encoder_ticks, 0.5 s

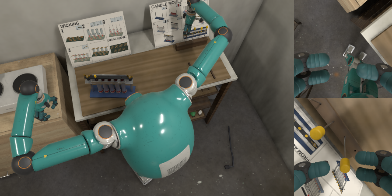R joints 104 99 -97 76 -72 86 47, 434 -577 1035, 2 0 -100, -64 77 -1, 30, tips 0 -25 129, 12 23 131, -12 23 131. L joints 113 110 -79 118 -65 101 -26, 325 399 1124, 1 0 -100, 49 -87 0, 32, tips 0 25 129, 12 -24 131, -12 -24 131. Torso joints 470. Base. Camera -369 249 2193, 40 -25 -88, -55 -84 -2
3232,3175,944,2915,1233,3027,2583,30,0,-25,129,12,23,131,-12,23,131,3329,3304,1151,3396,1311,3194,1747,32,0,25,129,12,-24,131,-12,-24,131,470,0,0,2048

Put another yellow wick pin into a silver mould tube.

3233,3175,945,2916,1233,3027,2584,17,0,-19,129,12,15,131,-12,15,131,3329,3305,1151,3396,1310,3194,1747,32,0,26,129,12,-24,131,-12,-25,131,470,0,0,2048
